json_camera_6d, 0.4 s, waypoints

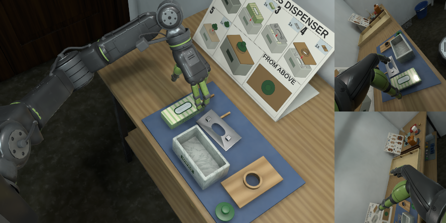R 72 203 480, 60 -64 47, 74 67 -4, 96, tips 15 -12 123, 21 106 124, 4 106 125, -13 107 122, -28 104 102. L 56 -56 1036, -2 55 83, -62 -66 42, 96, tips 15 12 123, 23 -106 124, 6 -106 125, -10 -40 67, -21 -39 60. Base. Camera 1741, 0 -55 -83
{"right": {"position": [0.072, 0.203, 0.480], "rotation": [0.289, -0.373, -0.882, 0.743, 0.668, -0.039], "gripper": 0.096, "thumb": [0.015, -0.012, 0.123], "index": [0.021, 0.106, 0.124], "middle": [0.004, 0.106, 0.125], "ring": [-0.013, 0.107, 0.122], "little": [-0.028, 0.104, 0.102]}, "left": {"position": [0.056, -0.056, 1.036], "rotation": [-0.783, 0.510, -0.356, -0.622, -0.658, 0.424], "gripper": 0.096, "thumb": [0.015, 0.012, 0.123], "index": [0.023, -0.106, 0.124], "middle": [0.006, -0.106, 0.125], "ring": [-0.010, -0.040, 0.067], "little": [-0.021, -0.039, 0.060]}, "base": [0.000, 0.000, 0.000]}

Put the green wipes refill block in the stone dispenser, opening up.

{"right": {"position": [0.072, 0.203, 0.480], "rotation": [0.289, -0.372, -0.882, 0.743, 0.668, -0.038], "gripper": 0.096, "thumb": [0.015, -0.012, 0.123], "index": [0.021, 0.106, 0.124], "middle": [0.004, 0.106, 0.125], "ring": [-0.013, 0.107, 0.122], "little": [-0.028, 0.104, 0.102]}, "left": {"position": [0.051, -0.059, 1.047], "rotation": [-0.817, 0.478, -0.324, -0.577, -0.683, 0.447], "gripper": 0.096, "thumb": [0.015, 0.012, 0.123], "index": [0.023, -0.106, 0.124], "middle": [0.006, -0.106, 0.125], "ring": [-0.010, -0.040, 0.066], "little": [-0.021, -0.039, 0.060]}, "base": [0.000, 0.000, 0.000]}
